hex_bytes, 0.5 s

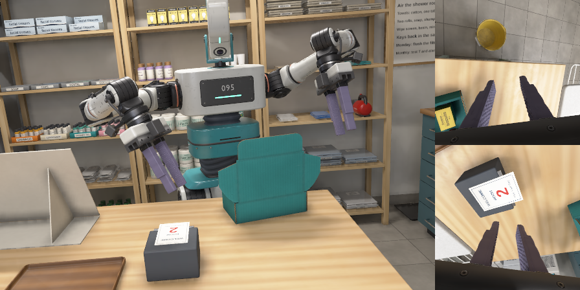R -125 309 914, 43 88 -20, 46 -2 89, 32. L 332 233 1063, 11 91 -39, 24 -41 -88, 46. Base. Camera 497, -2 23 97, 100 7 0

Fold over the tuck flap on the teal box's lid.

5FF9D67A865270F405B50800800800800800800A45800800800
